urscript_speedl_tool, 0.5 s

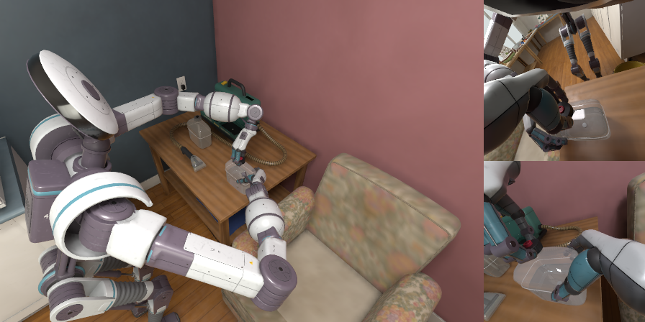R 33 986 936, -53 61 59, 75 0 66, 91, tips 22 3 155, 30 116 156, 6 114 155. L -6 894 979, -1 100 -1, 48 1 88, 36, tips 22 -29 153, 30 -84 154, 5 -86 154. Base. Camera 1797, 0 68 73, 100 0 0

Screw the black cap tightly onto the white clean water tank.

speedl(in_tool([0.000, 0.000, 0.000, 0.00, 0.00, 0.00]), a=5) # right
rq_move(91) # right
set_thumb([0.000, 0.000, 0.000]) # right
set_index([0.000, 0.000, 0.000]) # right
set_middle([0.000, 0.000, 0.000]) # right
speedl(in_tool([-0.002, 0.000, 0.000, 0.00, -0.01, 0.02]), a=5) # left
rq_move(167) # left
set_thumb([-0.001, 0.073, 0.022]) # left
set_index([0.002, -0.047, 0.013]) # left
set_middle([-0.004, -0.037, 0.010]) # left
set_base([0.000, 0.000, 0.000])
